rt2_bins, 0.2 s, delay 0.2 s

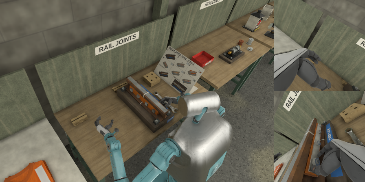R 437 -111 115, 0 98 -19, 94 -7 -34, 22, tips 15 21 124, 16 73 125, 6 44 74. L 548 332 181, 62 -74 -26, -77 -64 0, 72, tips 15 -3 125, 24 -90 125, 6 -90 125. Base. Camera -112 736 1329, 47 -48 -74, -64 -76 8

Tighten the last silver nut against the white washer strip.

0 127 118 129 128 129 129 198 128 128 128 128 128 128 128 128 128 128 128 128 128 128 128 64 128 128 128 128 128 128 128 128 128 128 128 128
